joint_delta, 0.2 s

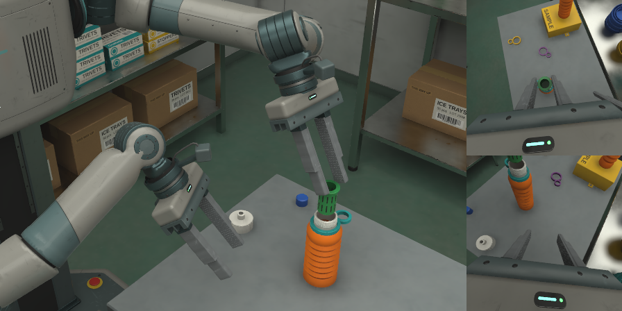R joints 58 14 -62 113 -144 96 49, 625 57 98, 51 27 -82, 46 -89 0, 70. L joints 75 36 -56 104 -121 99 50, 723 206 227, 49 -4 -87, -9 -100 0, 38. Torso joints 715. Camera 1194 -548 908, -55 60 -58, 74 68 0

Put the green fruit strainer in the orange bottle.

L490501496500492491500497
